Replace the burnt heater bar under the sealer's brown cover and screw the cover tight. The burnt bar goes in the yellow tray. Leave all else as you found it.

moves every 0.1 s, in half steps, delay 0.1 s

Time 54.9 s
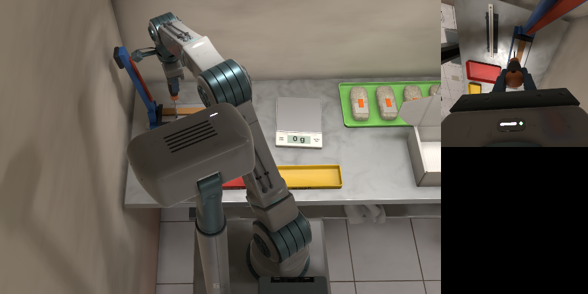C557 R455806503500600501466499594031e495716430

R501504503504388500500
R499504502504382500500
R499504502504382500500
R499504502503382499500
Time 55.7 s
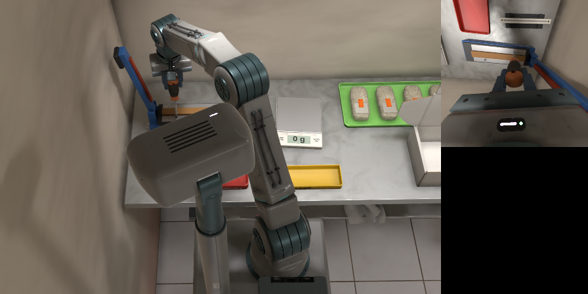C557 R455806503496600503405497468031e505715434

R500502500504382497500
R500504500505382498500e533512524
R503504499504382500500
R504504500504382500500
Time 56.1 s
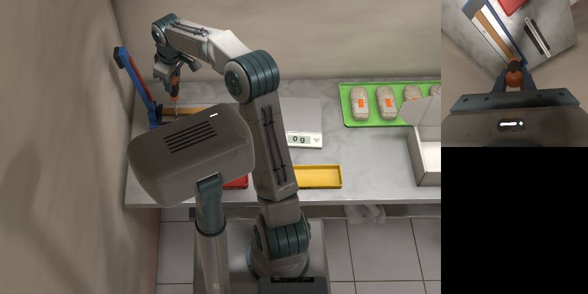C557 R454806503494600502461499408031e511716438

R503504499504384497500
R503504499504384497500
R503504499505382498500
R504504500504382500500
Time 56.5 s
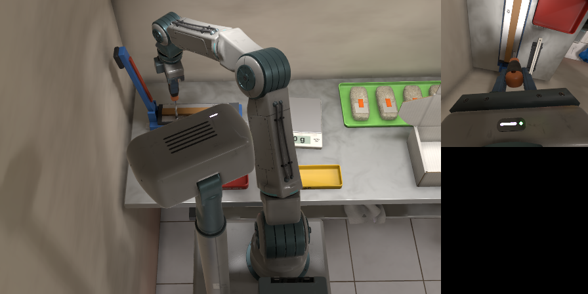C557 R454806502493600499532501405031e516719443

R504504500505382498500
R504504502504382497500
R504504500504384497500
R506502501503400499500
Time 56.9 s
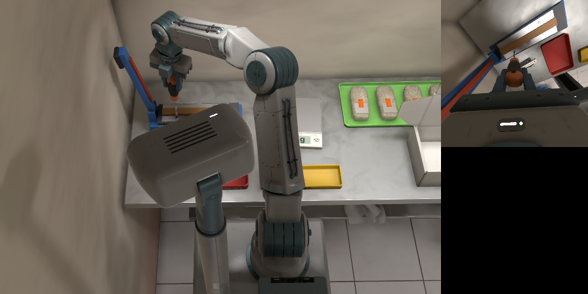C557 R454806502495600497596504471031e521723448

R504488500501478498500
R502474501498564499500
R500474500498612499500
R498486499497622501500
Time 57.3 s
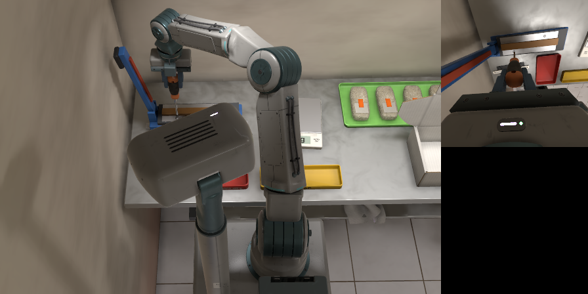C557 R455803502496600496599503489031e522723448

R499496502496624500500
R499500502496624500500
R499498502496624500500
R499498502497622501500
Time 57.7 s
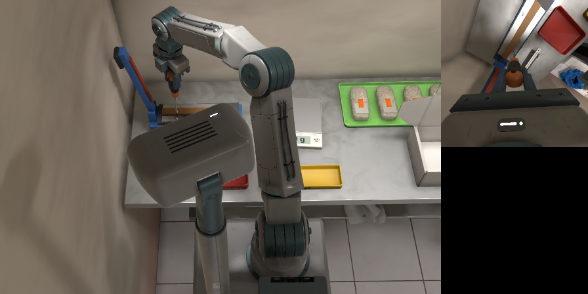C557 R455802503494600498555502417031e517719442

R499498502497622501500
R499500502496624500500
R502498501496624500500
R501498503496624500500
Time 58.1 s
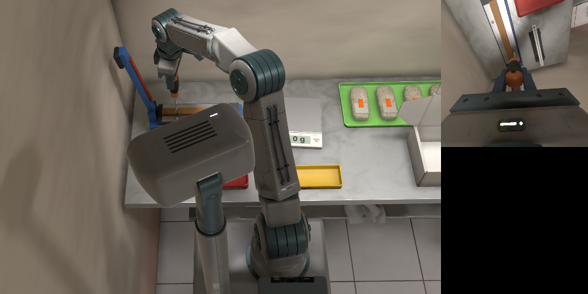C557 R454802503494600501471499404031e512716437

R502498501497624501500
R502500501497622501500
R503500499495622502500
R503498499495624502500
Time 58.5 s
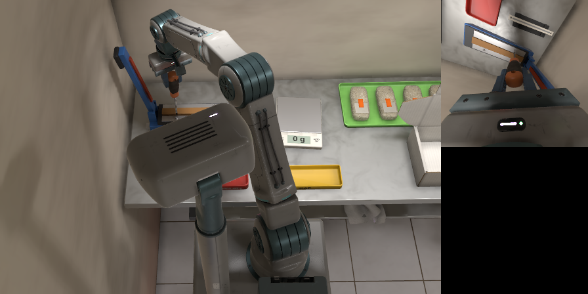C557 R455802503496600503408498462031e506714433

R503498499496624500500
R503498499496624500500
R501500498497624501500
R500500500497624501500
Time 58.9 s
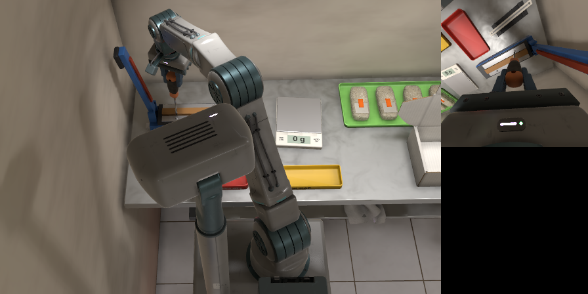C557 R455802503499600502412498547031e500714431

R501500498496622500500
R501498498495614502500
R501500498497574501500
R501500498500530500500
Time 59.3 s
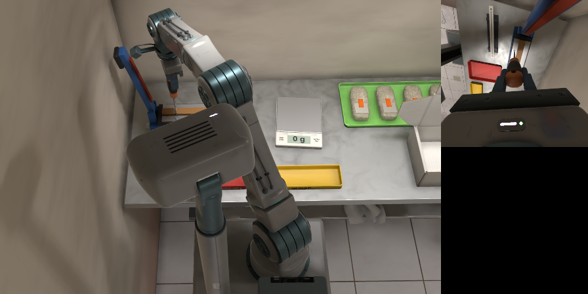C557 R455802503500600500469500595031e495715429

hold
R500498500500500500500
hold
hold
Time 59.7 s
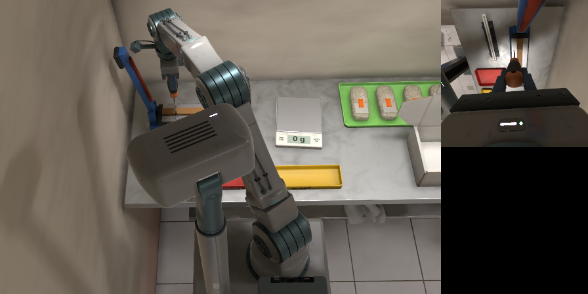C557 R455802503500600500491500600031e494715428

R500508500
R500514500e505502507
R500520500
R502520501500492500500
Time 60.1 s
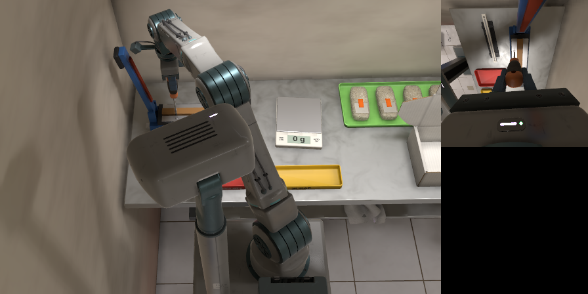C557 R455803503500600500491500600031e495715429

R500514500502452501500
R499504502504408500500
R499502502504382500500
R500502504504376500500
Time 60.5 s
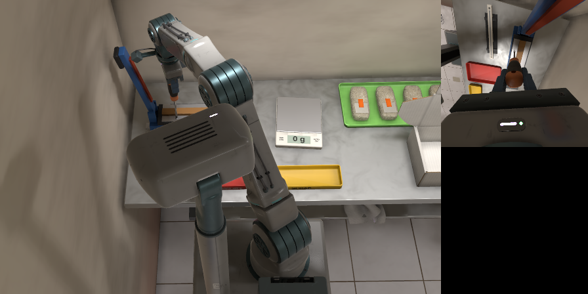C557 R455806503500600501460499592031e496716431

R499502502504376500500
R499502502504378500500
R499502502504378500500
R499502502505376498500
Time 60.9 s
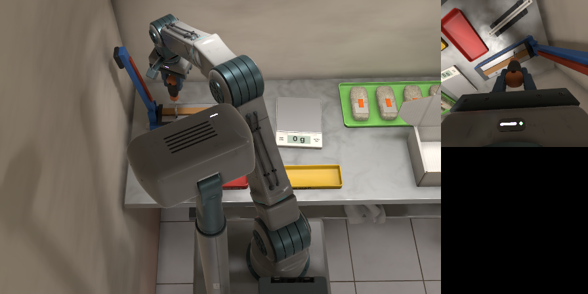C557 R455806503498600503404497527031e502715433

R498502499505376498500
R500502500505376498500
R500502500504376497500
R500502500504376497500
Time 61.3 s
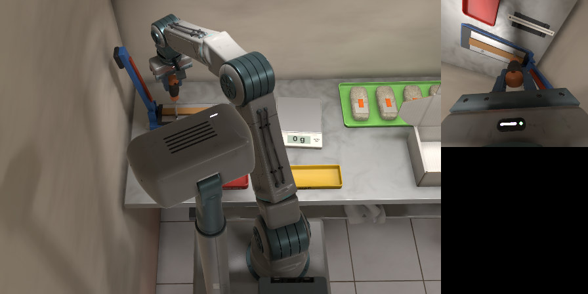C557 R454806503495600503412497452031e508715436

R501502498505376498500
R503502499504378500500
R503502499504378500500e533518529
R503502499504376497500
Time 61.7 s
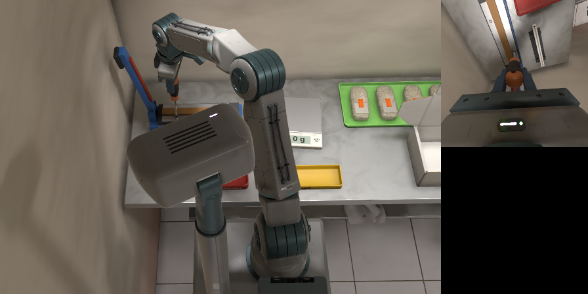C557 R454806503493600500492500400031e514717440

R503504499505376498500
R504504500505376498500
R504504500505376498500
R504504500505376498500
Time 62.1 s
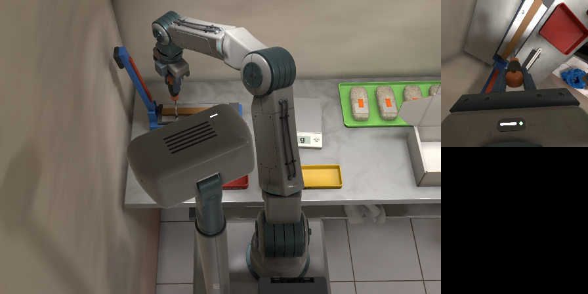C557 R454806502493600498564502423031e519721446

R504504500505378498500
R506502501504392497500
R504486502501470498500
R504474502498558499500
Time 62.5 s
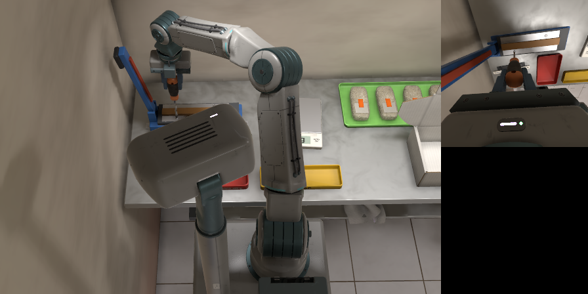C557 R455805502496600497600504508031e524726450

R501480498498606499500
R496498498497614501500
R496506503496614500500
R499502502496616500500
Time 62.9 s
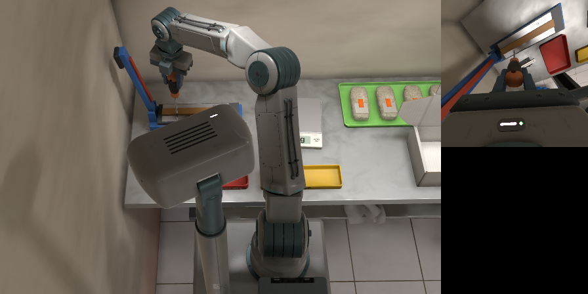C557 R455803502495600497588503453031e521722446

R498498499496616500500
R499498502497614501500
R501498503497614501500
R501500503496614500500
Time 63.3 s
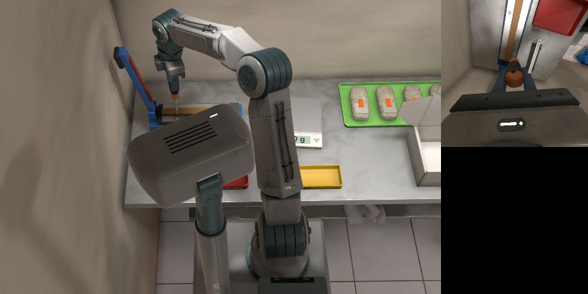C557 R454803503493600499525501403031e516718441

R500498500496616500500
R499498502496616500500e479492483
R502498501497616501500
R504500502497614501500
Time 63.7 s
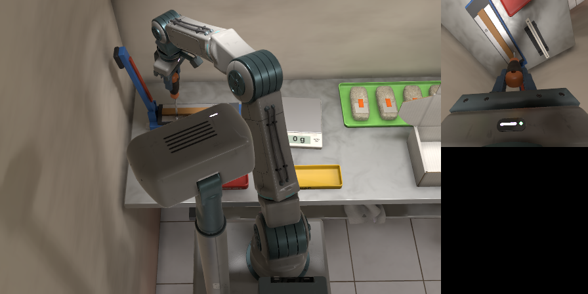C557 R454803503494600502446498416031e511716437

R502500501496614500500
R500500500496614500500
R502498501496616500500
R503498499497616501500
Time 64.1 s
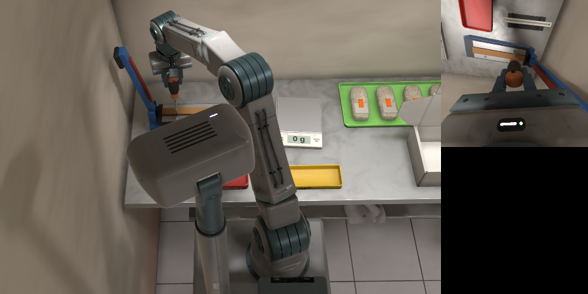C557 R455803503497600503402497482031e506715434

R503498499497616501500
R501500498497614501500
R501500498495614502500
R501500498495616502500
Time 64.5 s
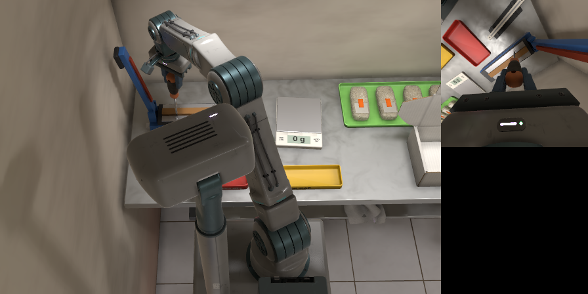C557 R455803503499600503414498551031e500715431

R501502498497616501500
R501506498498606499500
R501512498
R500514500500502500500
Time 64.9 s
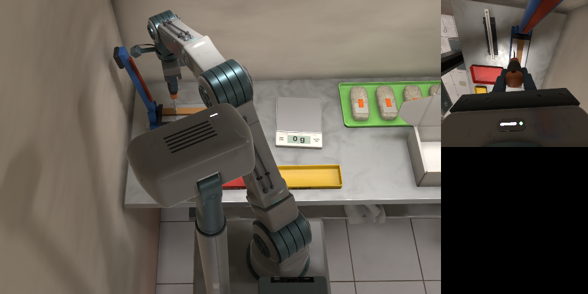C557 R455804503500600501488499599031e495715429

R502510501502442501500
R501504503503402499500
R499500502504382500500
R499500502504378500500
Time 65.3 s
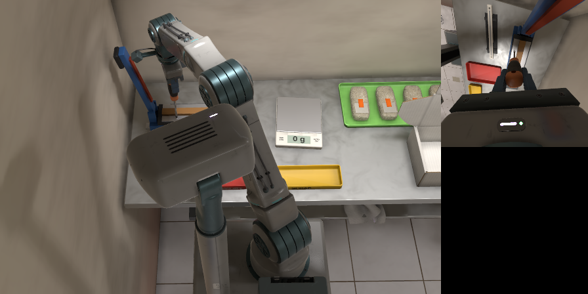C557 R455806503500600501460499591031e497716430

R499500502504376500500
R499500502504376500500
R499500502505376498500
R500500500505376498500e533502518
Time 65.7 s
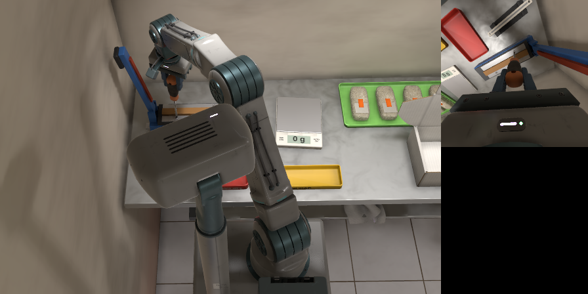C557 R455806503498600503404497527031e502715433

R500500500505376498500
R500500500503376499500
R500502500504376497500
R500502500505378498500
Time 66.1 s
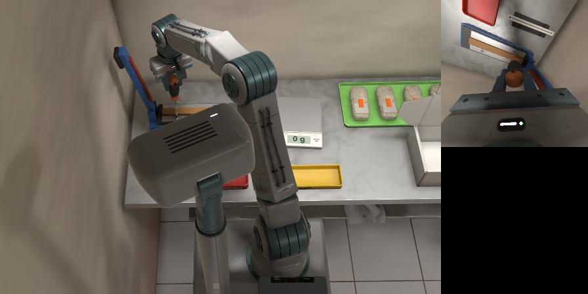C557 R455806503494600503418497443031e509716436

R501502498505378498500
R503502499505376498500
R503502499505376498500
R503502499505376498500
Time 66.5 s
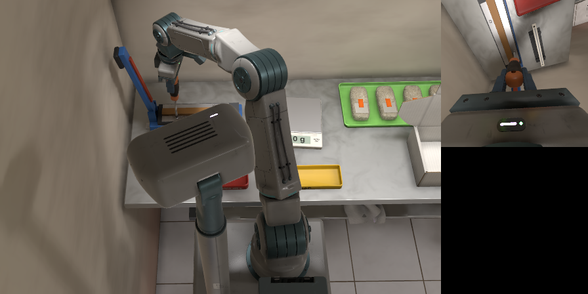C557 R454805503493600500492500400031e515718441

R503502499505376498500
R503502499505376498500
R504502500505378498500e526524530
R504502500505378498500
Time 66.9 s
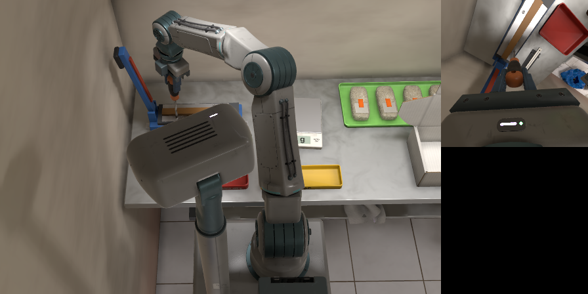C557 R454805502494600497572503431031e520721446

R504502500505376498500
R504502500505384498500
R504502502504426497500
R504502502501470498500
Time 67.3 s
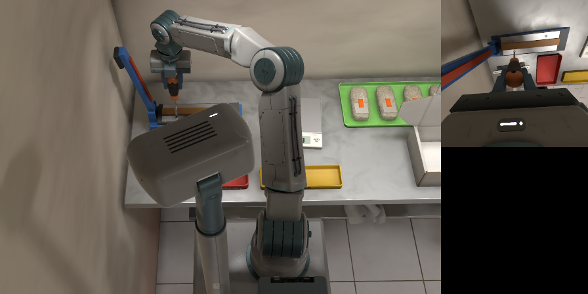C557 R455805502496600496599504510031e525726451

hold
hold
R500486500499546497500
R500472500499592497500
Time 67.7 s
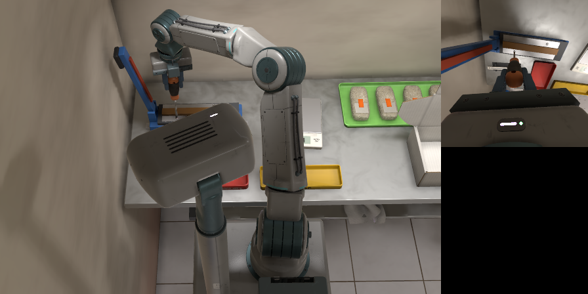C557 R455805502496600496597505523031e525727452

R499476497497614496500
R496496498497614501500
R498506504497616501500
R499502502496616500500
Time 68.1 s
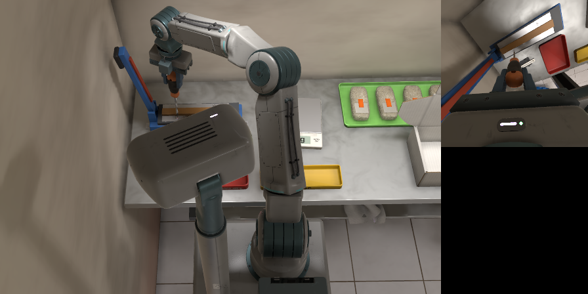C557 R455802502495600497588503453031e521722447

R498498499496614500500
R497498501497614501500
R499500502497616501500
R499498502497616501500
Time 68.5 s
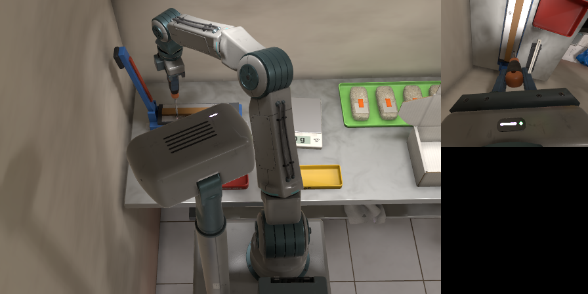C557 R455803503494600499526501403031e516718442

R502498501496614500500
R501498503496614500500
R502500501497616501500
R502500501497616501500
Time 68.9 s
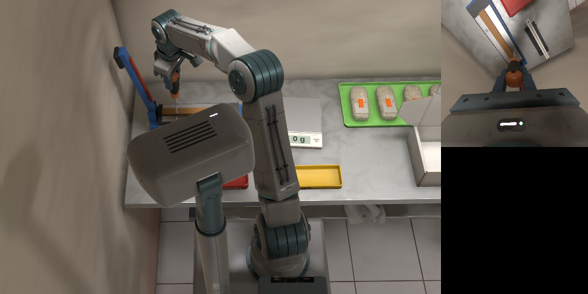C557 R455803503494600502447498416031e511716437

R503498499497614501500
R502498501496614503500
R502500501495616502500
R503500499496616500500e479500492
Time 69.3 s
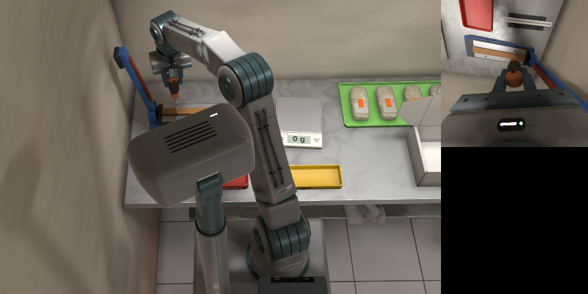C557 R455803503496600504402497482031e506714433

R503500499496614500500
R503500499497614501500
R501498498497616501500
R499498497496616500500
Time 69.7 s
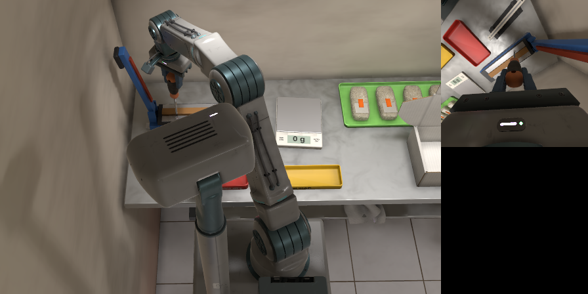C557 R455803503499600503414498551031e501714432

R501502498496614500500
R501508498497606501500
R501514498
R500516500500502500500
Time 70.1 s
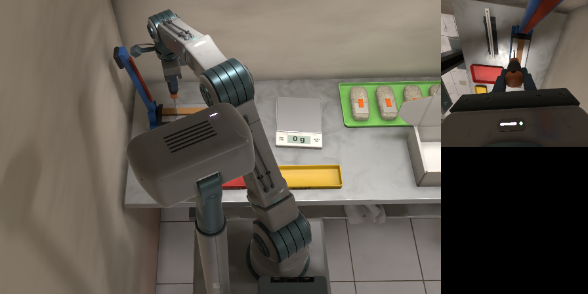C557 R456803503500600500479500598031e496715430

R501510503502442501500
R501502503503402499500
R499500502504382500500
R499500502504378500500
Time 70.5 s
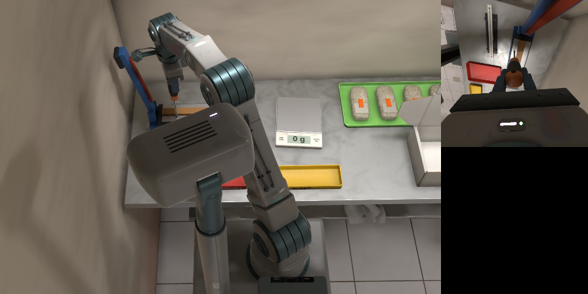C557 R455806503500600501460499591031e497715431

R499500502504376500500
R499500502504376500500
R500500500505376498500
R500500500505376498500
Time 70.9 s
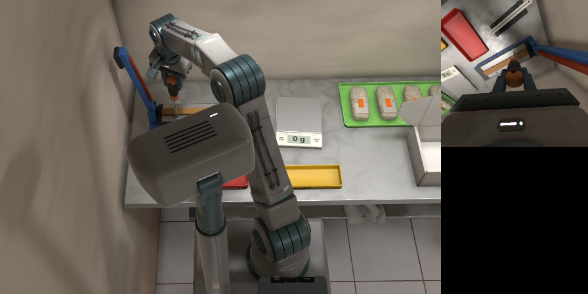C557 R455806503498600503404497527031e503715433

R500500500505376498500
R500500500504378497500e533510523
R500500500504378497500
R502500501505376498500
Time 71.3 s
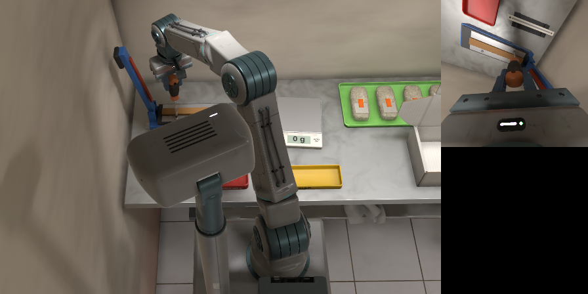C557 R455805503495600503412497452031e509716436

R503500499505376498500
R501502498505376498500
R503502499505376498500
R503502499505376498500
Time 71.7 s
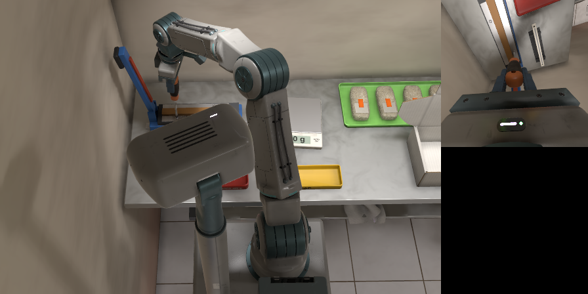C557 R454805503493600501481499402031e515718441

R503502499505378498500
R503502499505378498500
R504502500505376498500
R504502500505376498500
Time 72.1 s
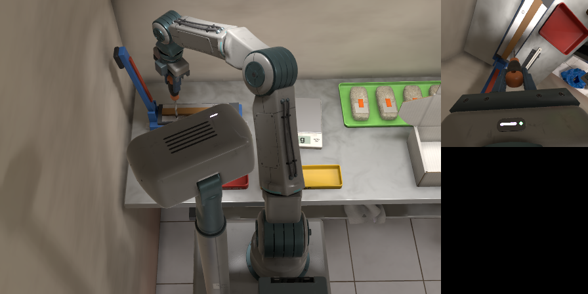C557 R454805502494600497571503430031e520722446

R504502500505376498500e522526528
R504500500505392498500
R504486500501474498500
R502472501498564499500
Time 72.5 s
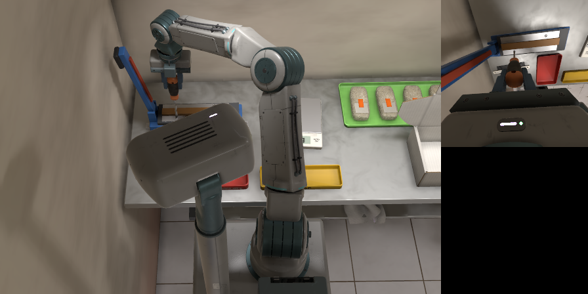C557 R455805502496600496600504508031e525727452

R498472499496614498500
R496486498498624499500
R497498501496624500500
R497500501497622501500
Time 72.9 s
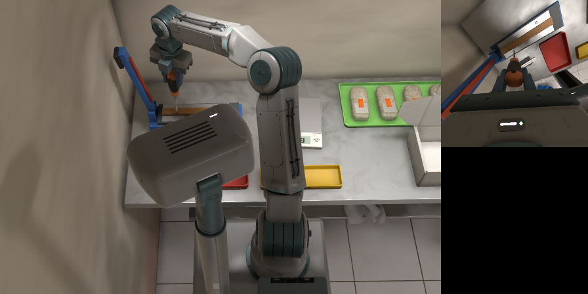C557 R455801502495600497585503448031e522722446

R497500501496622500500
R498498499496624500500
R501498503496624500500
R501498503497624501500
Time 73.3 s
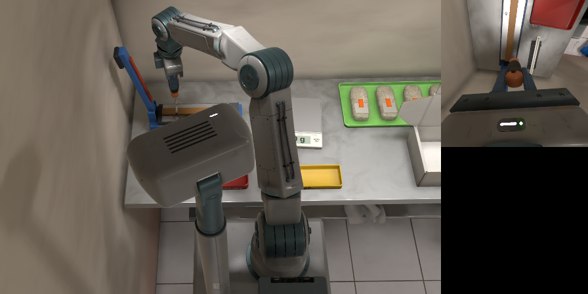C557 R454801503494600499526501403031e516718441

R501498503497622501500
R502498501496622500500
R502500501496624500500
R502500501497624501500
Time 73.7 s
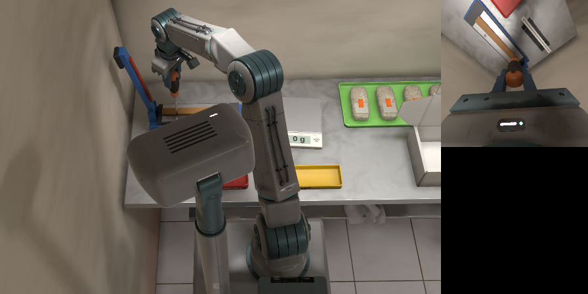C557 R455801503494600502442498419031e511715436

R502500501497624501500
R503498499495624502500e480498491
R503498499495624502500
R503500499496622500500
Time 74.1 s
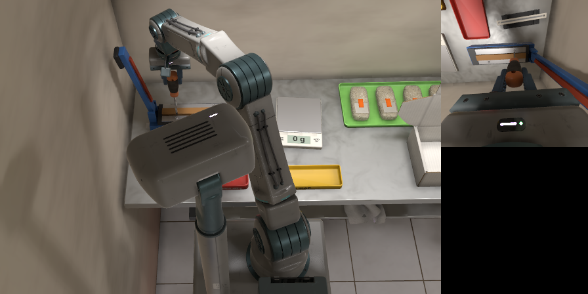C557 R455801503497600503400497505031e505714433

R501498498497622501500
R501498498497624501500
R503498499496624500500
R501500498496616500500
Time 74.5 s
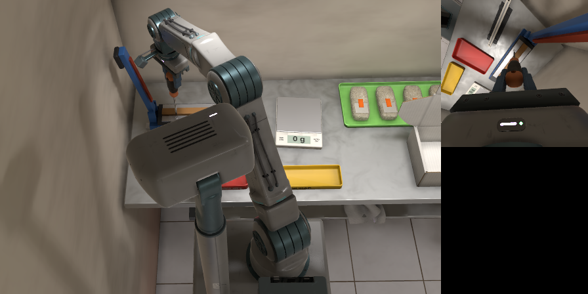C557 R455801503500600502440498580031e500714431

R499502497497574501500
R499500497500530500500
hold
hold
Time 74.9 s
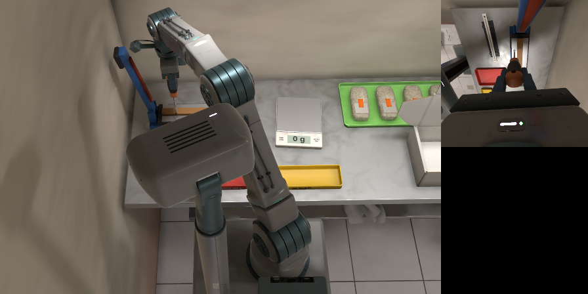C557 R456801503500600500491500600031e497715430

hold
R502506501
R502514501
R502520501
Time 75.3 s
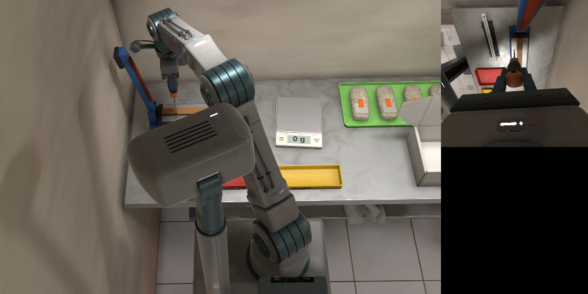C557 R456802503501600500491500600031e497715430

R500520500500492500500
R500514500502452501500
R499506502504406500500
R501500503504382500500
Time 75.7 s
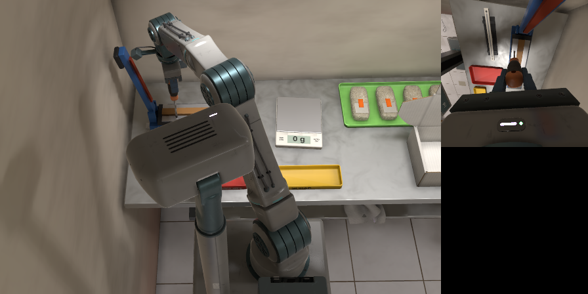C557 R455806503500600501470499595031e497715431

R501500503504378500500
R501500503505376498500
R499500502505376498500
R499500502505376498500
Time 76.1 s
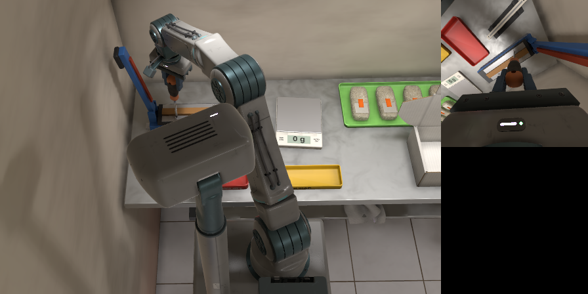C557 R455805503498600503407496537031e502715433

R499500502505376498500e533506520
R500502500505376498500
R500502500505378498500
R500502500505378498500
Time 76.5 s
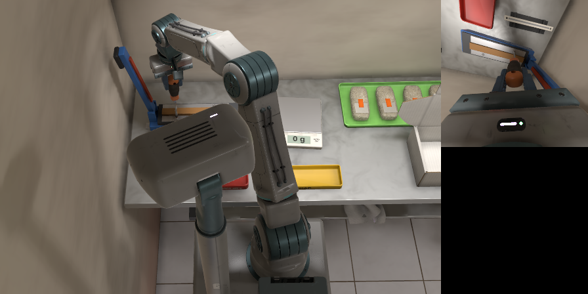C557 R455805503494600503412496452031e509716436

R501502498505376498500
R503502499505376498500
R503502499505376498500
R503502499504378495500
